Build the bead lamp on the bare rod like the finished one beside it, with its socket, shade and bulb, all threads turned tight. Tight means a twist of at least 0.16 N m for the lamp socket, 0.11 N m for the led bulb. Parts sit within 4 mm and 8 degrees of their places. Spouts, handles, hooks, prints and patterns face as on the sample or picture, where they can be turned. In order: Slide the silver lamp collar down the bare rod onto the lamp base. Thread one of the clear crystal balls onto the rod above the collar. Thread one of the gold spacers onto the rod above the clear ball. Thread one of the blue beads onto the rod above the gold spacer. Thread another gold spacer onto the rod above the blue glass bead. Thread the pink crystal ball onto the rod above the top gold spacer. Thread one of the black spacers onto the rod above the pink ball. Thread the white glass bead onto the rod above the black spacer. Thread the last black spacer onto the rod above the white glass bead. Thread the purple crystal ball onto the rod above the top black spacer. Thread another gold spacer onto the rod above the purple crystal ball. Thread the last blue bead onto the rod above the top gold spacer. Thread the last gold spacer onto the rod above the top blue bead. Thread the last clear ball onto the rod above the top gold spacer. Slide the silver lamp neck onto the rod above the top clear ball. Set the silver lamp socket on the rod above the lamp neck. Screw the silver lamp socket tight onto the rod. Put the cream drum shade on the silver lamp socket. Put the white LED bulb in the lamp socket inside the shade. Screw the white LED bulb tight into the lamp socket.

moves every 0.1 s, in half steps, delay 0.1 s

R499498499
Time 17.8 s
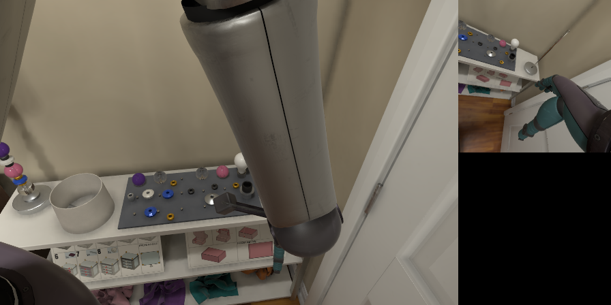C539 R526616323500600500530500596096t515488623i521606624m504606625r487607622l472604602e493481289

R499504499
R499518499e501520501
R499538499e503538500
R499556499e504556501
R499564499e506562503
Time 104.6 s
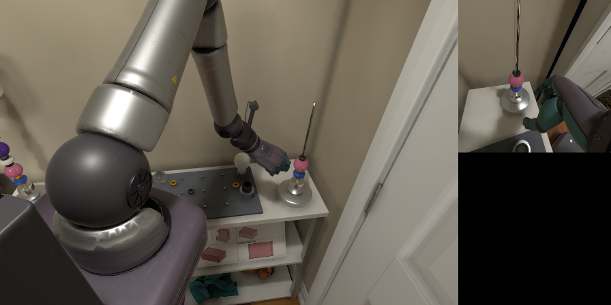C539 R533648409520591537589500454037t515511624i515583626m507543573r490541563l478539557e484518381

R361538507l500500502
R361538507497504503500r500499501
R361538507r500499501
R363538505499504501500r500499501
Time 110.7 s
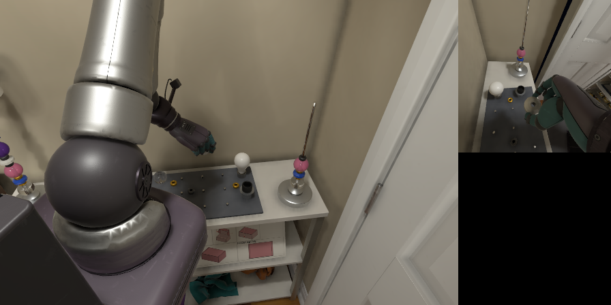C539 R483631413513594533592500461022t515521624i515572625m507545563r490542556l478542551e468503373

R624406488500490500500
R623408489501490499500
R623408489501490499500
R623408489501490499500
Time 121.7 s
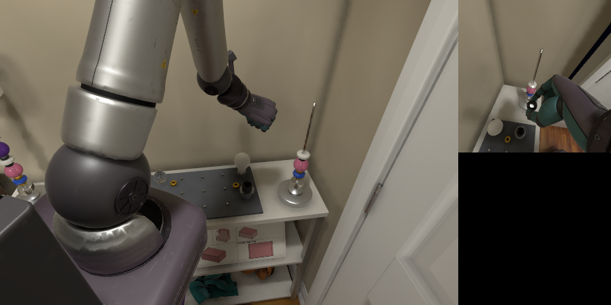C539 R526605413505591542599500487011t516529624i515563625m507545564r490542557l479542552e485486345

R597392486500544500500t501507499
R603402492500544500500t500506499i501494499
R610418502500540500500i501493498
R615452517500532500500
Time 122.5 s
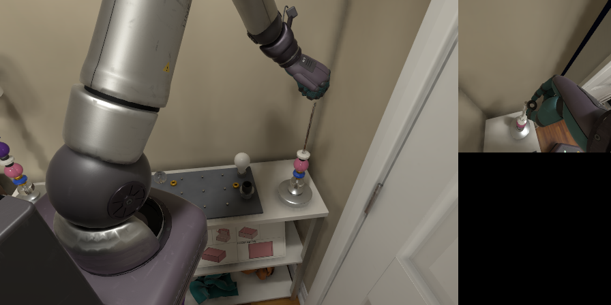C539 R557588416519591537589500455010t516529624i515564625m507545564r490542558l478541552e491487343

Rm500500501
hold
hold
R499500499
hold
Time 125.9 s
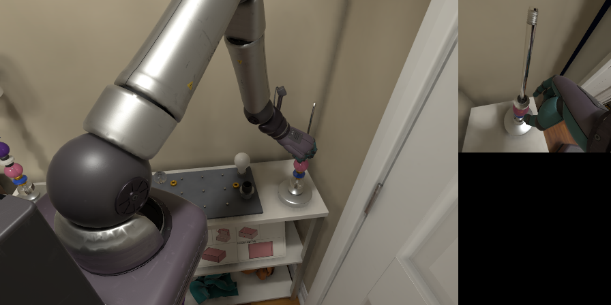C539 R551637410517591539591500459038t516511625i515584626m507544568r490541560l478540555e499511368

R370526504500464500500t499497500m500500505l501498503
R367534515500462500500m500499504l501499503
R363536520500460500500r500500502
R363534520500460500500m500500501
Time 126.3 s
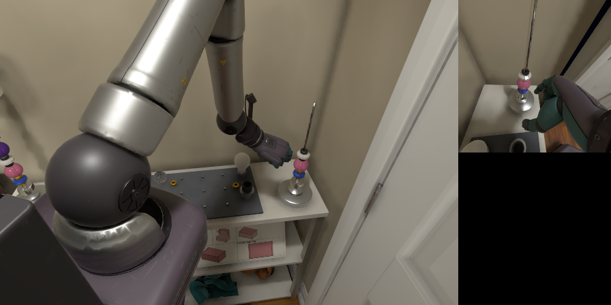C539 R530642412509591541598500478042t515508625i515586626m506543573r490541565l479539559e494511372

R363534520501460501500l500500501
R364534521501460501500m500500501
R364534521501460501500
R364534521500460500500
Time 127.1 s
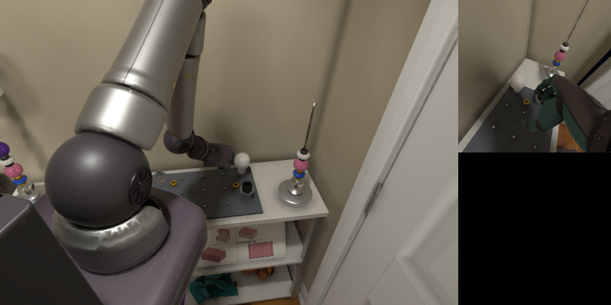C539 R489652419492591541598500519042t515508625i515586626m506543574r490540566l479539559e481520382

R364532521501462501500
R364534521500460500500
R366532522500460500500
R366534522500460500500e442544522
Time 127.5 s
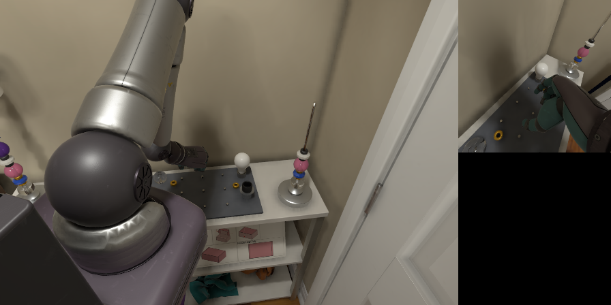C539 R467658422483591539592500540042t515508625i515586626m506543574r490540566l479539559e472526387

R367534521501460501500
R366534522501460501500
R366532522501462501500
R364534521500462500500
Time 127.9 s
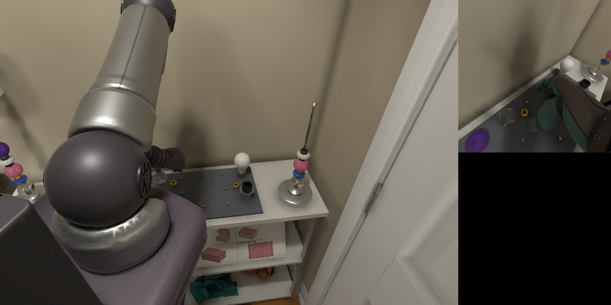C539 R442664427474591533579500561042t515508625i515586626m506543574r490540566l479539559e460535391

R369536520500468500500
R377540519500474500500
R394538517501482501500
R418532512
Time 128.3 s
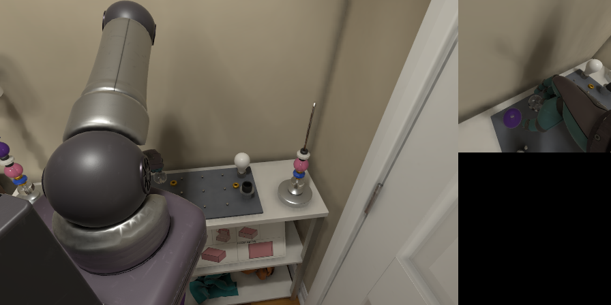C539 R422670430469591529569500573042t515508625i515586626m506543574r490540566l479539559e449542392

R446522506
hold
R489504500
R497500497
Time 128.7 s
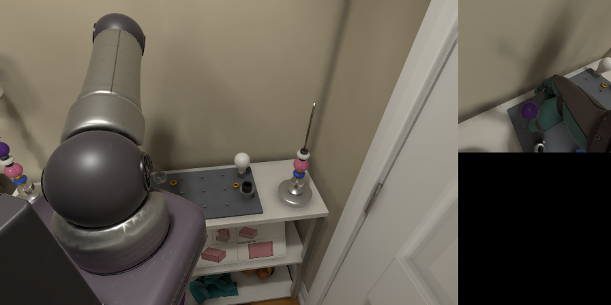C539 R415673431468590529567500574042t515508625i515586626m506543574r490540566l479539559e445546392

hold
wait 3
R504498499
hold
hold
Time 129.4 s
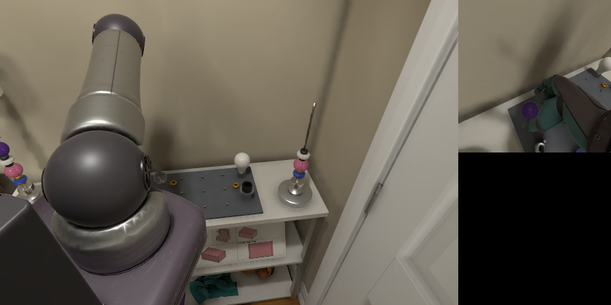C539 R415674431468590529567500574042t515508625i515586626m506543574r490540566l479539559e444546392

hold
hold
R501512499i500499500
R501528499t500505500i500494500m500500498r500500499l500501499
R501546499t501500500i500499500m500501500r500500501l500501500
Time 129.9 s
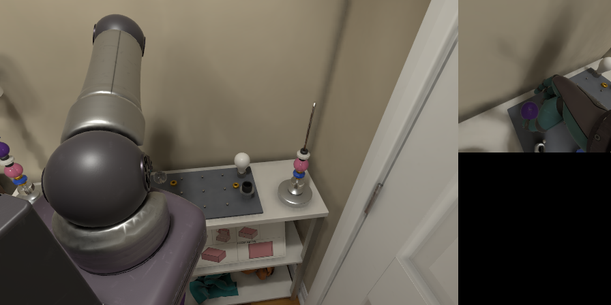C539 R415674431468590529567500574042t515508625i515585626m506543574r490540565l479539559e445546392

R501552499t500506500i500494500m500500499r500500499l500500499
R501548499t500500499i500501500m500500501r500500501l500500501
R501538499
R501522499t500498500
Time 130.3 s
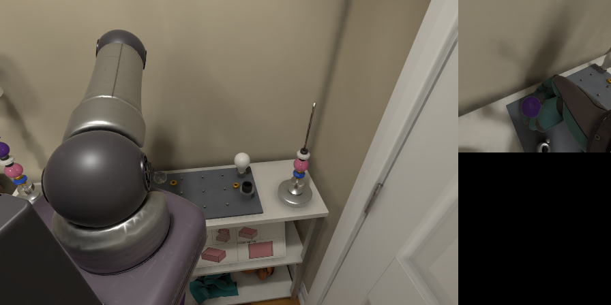C539 R415682431468590529567500574036t515511624i515582626m506543574r490540566l478539559e444553393

hold
hold
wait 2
Rt500505500i500495500
R501498499499498499500
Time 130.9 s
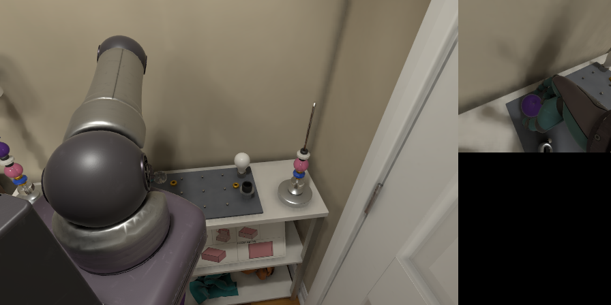C539 R415685431468590529567500574039t515510625i515583626m506543574r490540566l478539560e443556393

Rt500505500
R501498499t500504500i500495500
Rt500503500i500495500
Rt500504500i500494500
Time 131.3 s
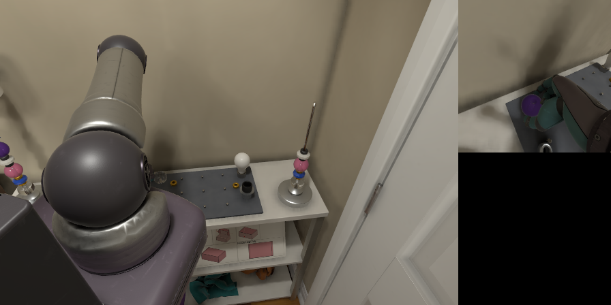C539 R415685431469591528566500575029t515516625i515577626m506543574r490540566l478539560e443556393

Rt500501500i500498500
R501494499t501506499i501493499m500500499r500500499l501500499
R500474497t501512498i501488498m500500497r500500497l501500497
R503446497t501515498i501485497
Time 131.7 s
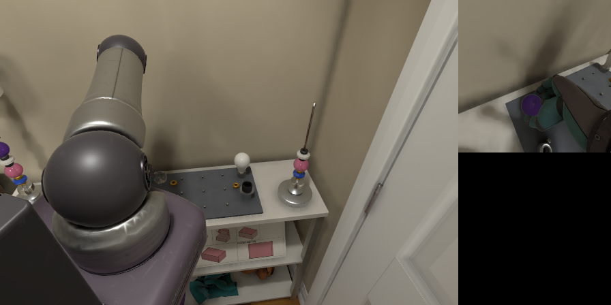C539 R415684431469591527566500575027t515517624i515574626m506543573r490540565l479539559e443555393

R511408497501504501500t501514498m500500497r500500497l501500497
R525382494501508501500t501516497i502484496m500500497r500500497
R549374492500514500500i502484497m500500497l500500498
R576380488500520500500m500500497r499500497l500500498
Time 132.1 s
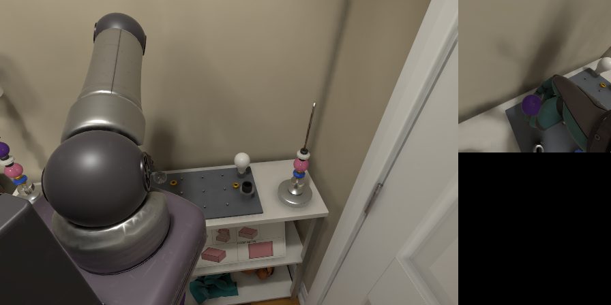C539 R417671431469591529568500573026t515518624i515573625m506544569r491540562l479539556e445545392

R600392486500524500500
R613400485500528500500m500500497r500501497l500501498
R619404485500530500500
R620406486500530500500m500500497r500501498l500501498
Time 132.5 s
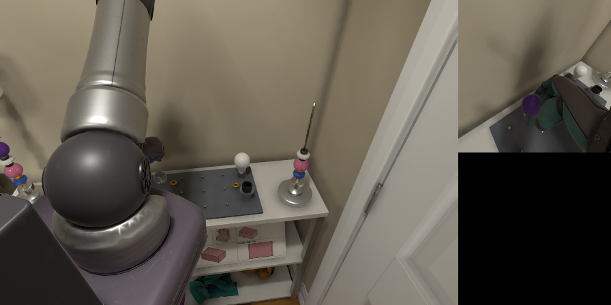C539 R432653429473591533577500563026t515518624i515574626m506544566r490541559l479540553e454527388

R621408485500530500500
R621408485501530499500
R621408485501532499500m500501499r500501499l500501499
R621408485500532500500
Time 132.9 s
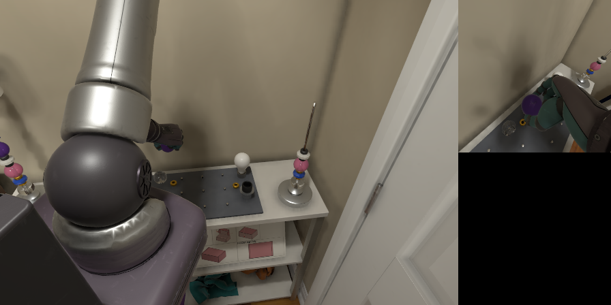C539 R454637427480591537588500548026t515518624i515574626m506544564r490541557l478541552e465509378

R621408485500530500500
R621408485500530500500r499501499
R621408485500530500500
R620406486500530500500
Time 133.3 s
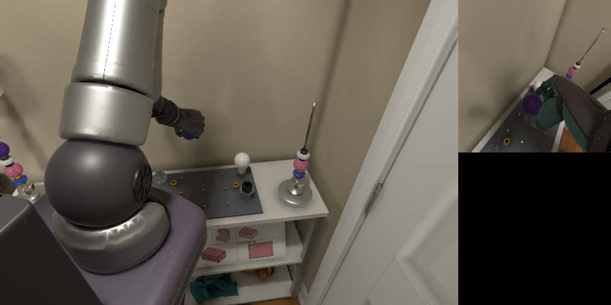C539 R473623426486591540595500532026t515518624i515574626m506545563r490543556l478542551e471496365

R620408486500530500500
R620408486500530500500e522448418
R621408485500530500500
R621406485500530500500
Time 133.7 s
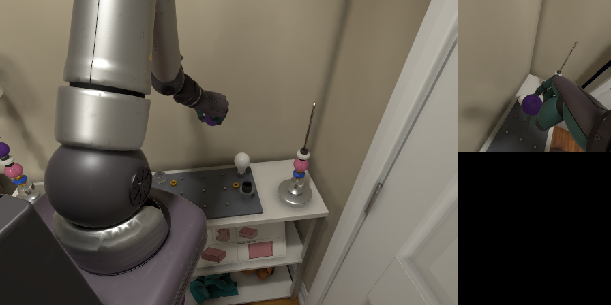C539 R490610424492591542598500518026t515518624i515574626m506545563r490543556l478542551e473488355

R620406486500530500500
R620406486500532500500
R620408486500530500500
R620410486500530500500
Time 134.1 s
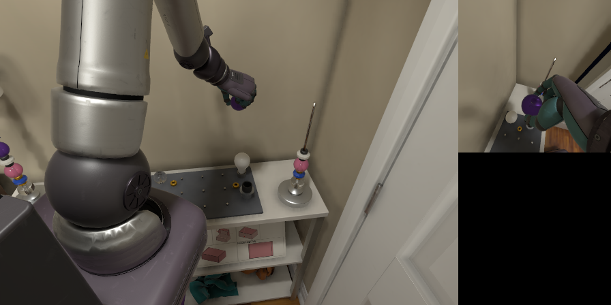C539 R510596422499591542600500501026t515518624i515574626m506545563r490543556l478542551e476482343

R626418486501528499500
R633430485501526499500
R640452483500522500500
R646472483500518500500
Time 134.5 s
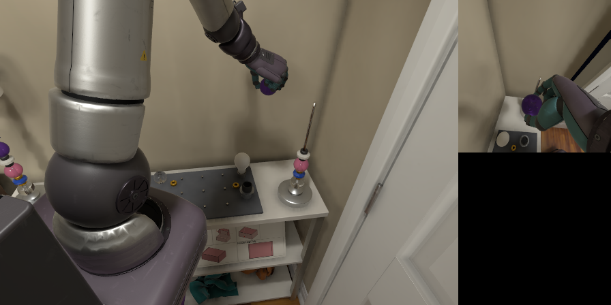C539 R533582420506591542599500484026t515518624i515574626m506545563r490543556l478542551e479480336

R643496483500512500500
R634512483
R609522486
R581520489
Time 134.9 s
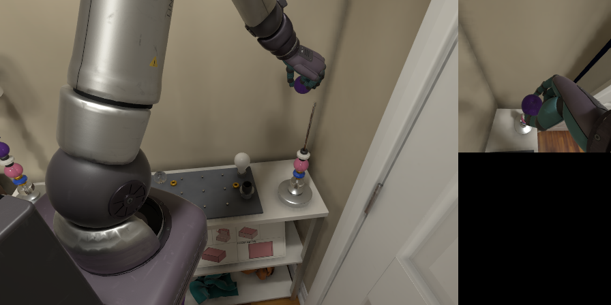C539 R555583418508591541598501479026t515518624i515574626m506545563r490543556l478542551e488483339

R547512493
hold
hold
hold
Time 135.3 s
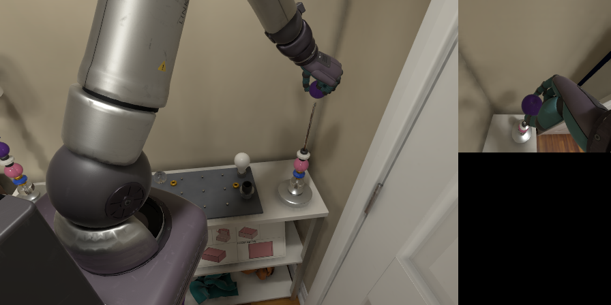C539 R561585417508591542598500479026t515518624i515574626m506545563r490543556l478542551e491485340

R499498499
hold
hold
hold
R497498497
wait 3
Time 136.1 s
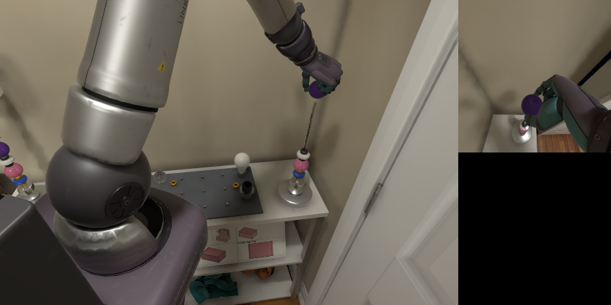C539 R560585418509591542598500479026t515518624i515574626m506545563r490543556l478542551e491485340

R500512497
R500526497
R500538497
R500542497
R497558497
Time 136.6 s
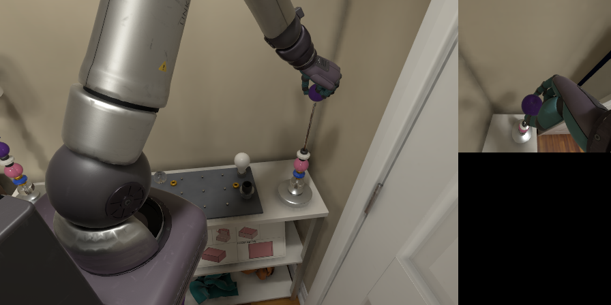C539 R561589418509591542598500479026t515518624i515574626m506545563r490543556l478542551e492487343

R497576497
R496600496500502500500
R497618497
R499630496
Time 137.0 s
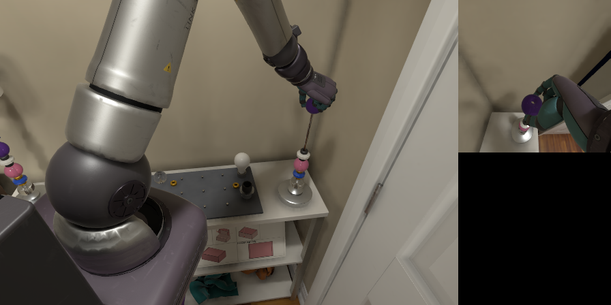C539 R560602417509591541598500479026t515518624i515574626m506545563r490543556l478542551e494493352

R499634496
R500624497
R500608497
R500582497
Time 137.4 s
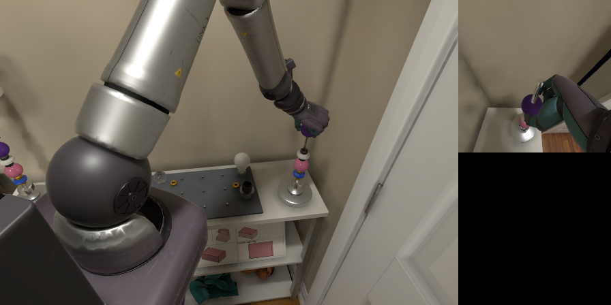C539 R560620417509591541598500479026t515518624i515574626m506545563r490543556l478542551e497502361

R501556499
R501532499
hold
hold
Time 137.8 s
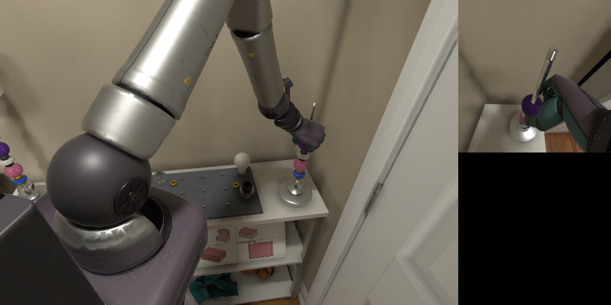C539 R561632418509591541598500479026t515518624i515574626m506545563r490543556l478542551e501510367

hold
R500500497
hold
Rt500508499i501492499
R500500497500498500500t500501500i500500501
R497498486t500498500i500502500
R493492465t500496500i500504500
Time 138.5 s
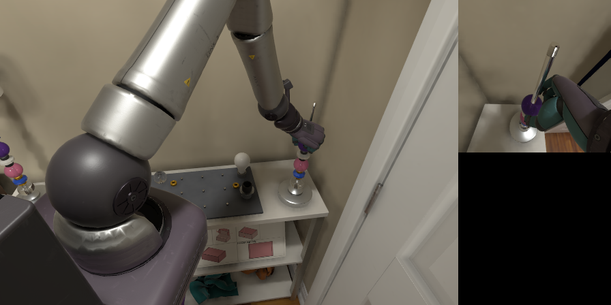C539 R561632417509591541598500479028t515516624i515575626m506545563r490543556l478542551e501510366

R475492445500496500500t500491500i500511499m500499503r500499502l500499501
R451496433500492500500i500509499m500500506r501497503l500500503
R420512444500486500500t500496500m500499507r500498506l500499504
R397532474500482500500i500501500m500500506r500499504l501497504
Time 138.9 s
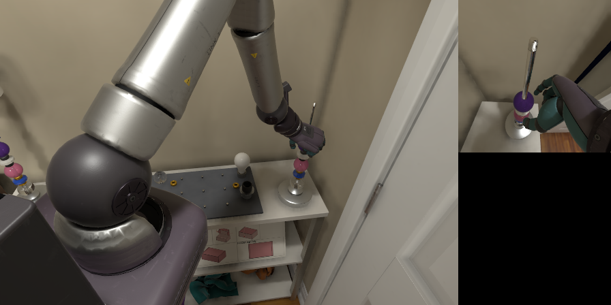C539 R558632411508591541598500481040t515509624i515584625m506544566r490541558l478541552e502506363

R380548502500478500500t500501500m500500505r500500503l501498505
R373556521500476500500i500499500r500500502
R370558527500474500500m500500502r500500502
R372558528500474500500r500500502l500500502
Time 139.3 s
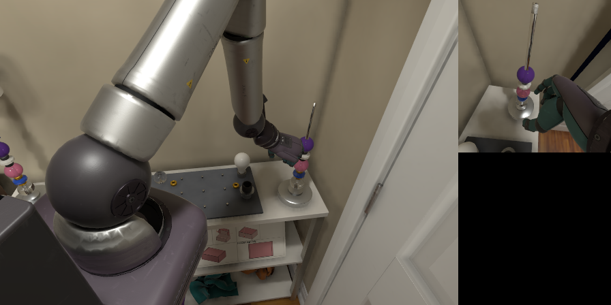C539 R538639409503591542600500493040t515509624i515585625m506544573r490540563l479539558e501510366

R373558527500474500500r500500502
R373558527501474501500r500500502
R372558528501474501500
R373558527501476501500
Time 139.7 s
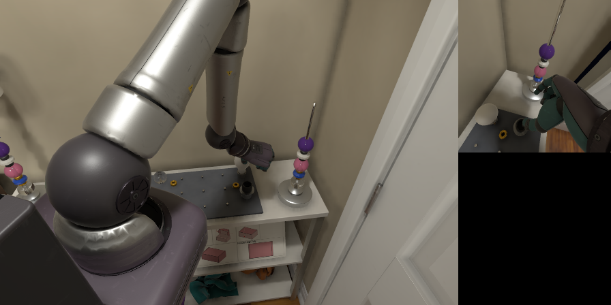C539 R520647414498591542600500506040t515509624i515584625m506544574r490540565l478539560e499516372

R372560528500476500500
R373558527500476500500e454568553
R373558527500474500500e451568550
R373558527500474500500e449568546
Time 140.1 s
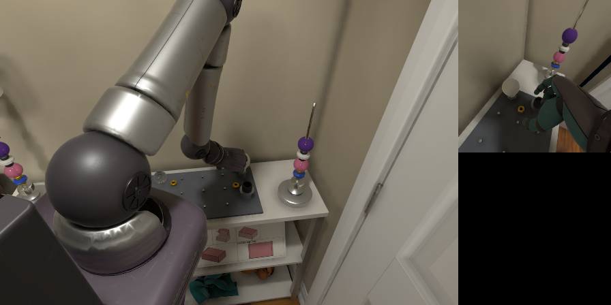C539 R499657418492591541598500519040t515509624i515584625m506544574r490540566l478539560e492525381

R373558527500474500500e440570544
R373560527500474500500
R373558527500476500500
R373558527501476501500
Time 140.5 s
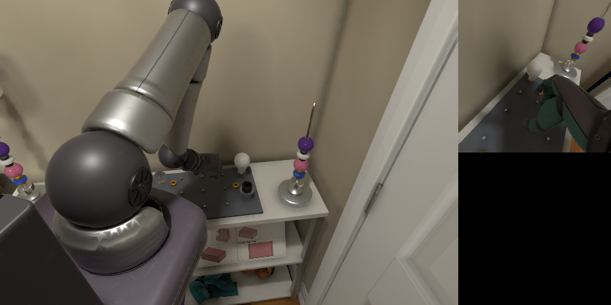C539 R476667424486591539594500535040t515509624i515584625m506544574r490540566l478539560e480539390

R376558527501480501500
R383556525500484500500
R398550521500490500500
R421538515
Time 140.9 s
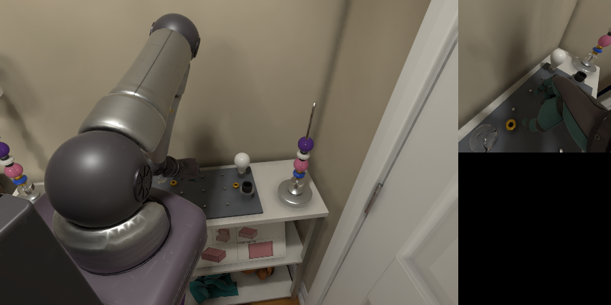C539 R458676428482591538590500544040t515509624i515584625m506544574r490540566l478539560e471547393

R446524509
R473512504
hold
hold
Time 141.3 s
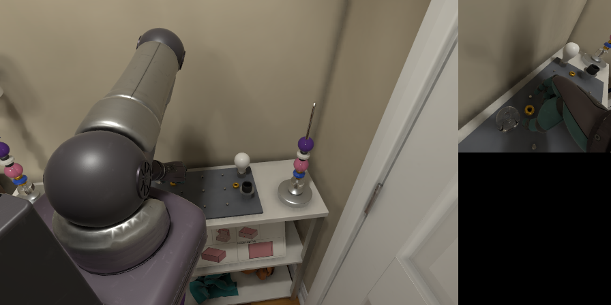C539 R447681430481591537589500546040t515509624i515584625m506544574r490540566l478539560e464553395

hold
R501502499t500505500i500494500
R503506497t500511500i500488500
R503512497500498500500t500511500
R503516497t500504500i500495500
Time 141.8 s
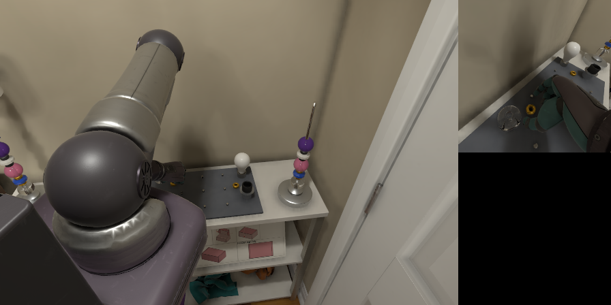C539 R447682430481591537589500546029t515516625i515576625m506544574r490540566l478539560e464554395

R501516499t500502500i500498500
R501516499t500498500
R503516497501500501500t501504499i501495499m500500499r500500499l501500499
R501516496t500503500i500499500m500500501r500500501l501500500
